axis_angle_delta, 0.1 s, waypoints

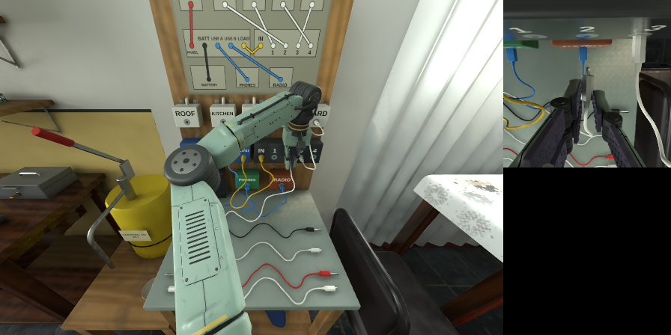R 792 -149 250, 17 0 -99, -2 -100 0, 12. Base. Head 0 33. Camera 245 0 578, 84 0 -54, 0 -100 0

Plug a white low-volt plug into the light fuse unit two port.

position: 2.0 -0.1 -0.1; rotation: 0.04 -0.35 0.94 1.3; gripper: 0.0
base: 0.0 0.0 0.0
head: 0.9 0.0
